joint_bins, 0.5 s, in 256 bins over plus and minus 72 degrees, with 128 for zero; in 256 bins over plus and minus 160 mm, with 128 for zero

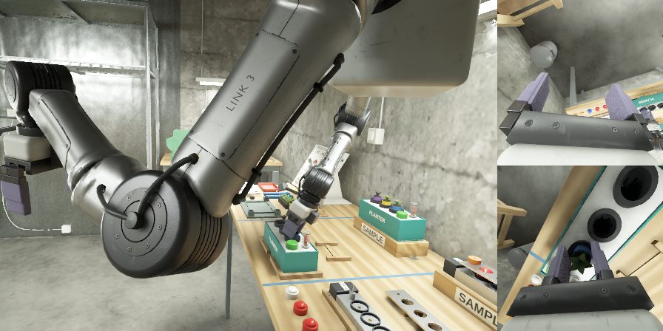R joints 19 58 -92 117 -6 -60 -75, 233 -274 984, 39 -1 -92, -18 -98 -6, 36. L joints 21 21 -8 105 -151 115 22, 495 294 1194, 8 -7 -99, 10 -99 7, 94. Torso joints 683. Base. Camera -4 612 1345, 40 -90 -18, -91 -41 4

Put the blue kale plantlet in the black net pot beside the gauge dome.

129 130 128 132 129 126 127 120 128 128 128 128 128 128 128 255 128 128 128 128
